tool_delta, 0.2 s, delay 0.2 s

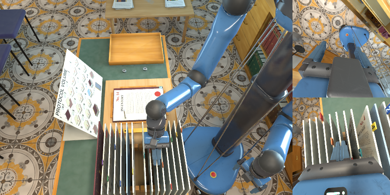R 47 880 282, 3 79 -62, -100 0 -5, 5. L 416 938 226, 0 100 0, -48 0 88, 94. Base. Camera 1105, 1 83 56, 100 -1 0

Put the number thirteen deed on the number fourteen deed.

R530500453500503500495 L500500500 B500500500
